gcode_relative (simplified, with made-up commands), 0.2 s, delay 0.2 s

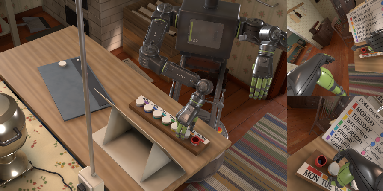R 555 14 53, 0 0 -100, 88 -48 0, 52, tips 15 13 124, 24 79 125, 6 81 125, -10 41 60, -22 40 54. L 436 246 285, 0 0 -100, -100 0 0, 96, tips 15 12 123, 21 -106 124, 4 -106 125, -13 -107 122, -28 -104 102. Base. Camera 1689 77 1262, -72 -17 -67, -26 96 4

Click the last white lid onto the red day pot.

T1 G91 G1 X-2.2 Y-3.6 Z11.9 A0.0 B0.0 C0.0 S51.2
T1 M100 (index) 0.0 -0.1 1.0
T1 M100 (ring) 0.0 -0.1 1.1
T1 M100 (little) 0.6 -0.3 0.9
